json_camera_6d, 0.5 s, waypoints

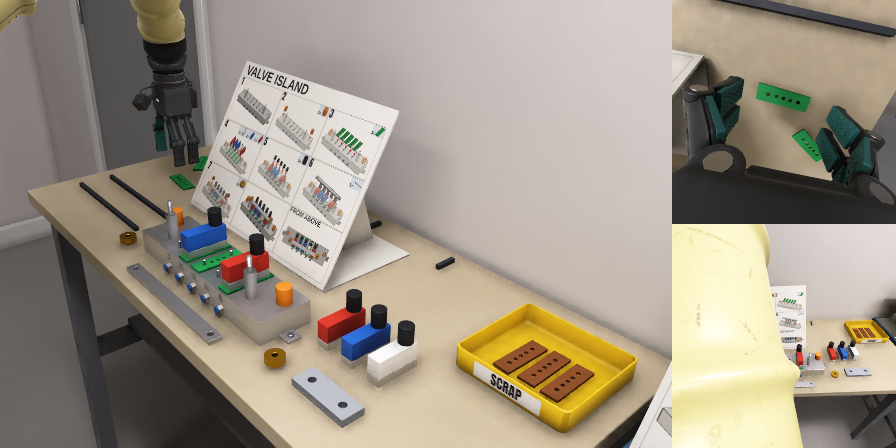R -332 -148 1412, 0 90 45, -54 -38 75, 94. Camera 570, 0 -89 -45
{"arm": {"position": [-0.332, -0.148, 1.412], "rotation": [-0.841, 0.237, -0.486, -0.540, -0.377, 0.752], "gripper": 0.094}}

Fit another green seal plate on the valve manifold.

{"arm": {"position": [-0.328, -0.099, 1.440], "rotation": [-0.842, 0.237, -0.485, -0.540, -0.377, 0.753], "gripper": 0.095}}
